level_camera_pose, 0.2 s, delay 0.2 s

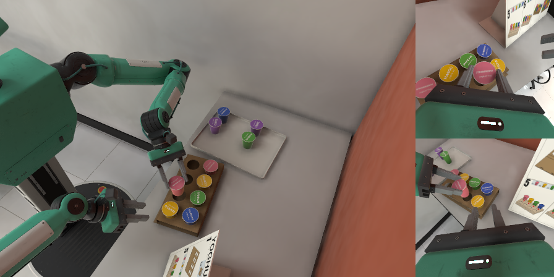R -195 827 417, 72 64 27, 35 0 -94, 32. L -108 863 542, 31 69 -66, -90 0 -43, 53. Base. Camera 982, 0 77 64, 100 1 0
R451707354572564527535500406032 L473716386531569434410500457053 B500500500

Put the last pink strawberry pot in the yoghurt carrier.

L473721386531569434410500457049
